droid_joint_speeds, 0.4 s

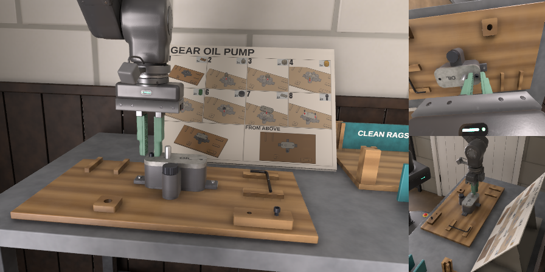R joints -16 43 88 0 49 4, 558 76 83, 0 1 -100, -21 98 1, 16. Torso joints 471. Camera 33 -207 272, 91 31 -27, 33 -94 3

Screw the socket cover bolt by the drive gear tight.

[0.00, 0.01, -0.01, -0.01, 0.01, -2.08, 0.86, 0.000]
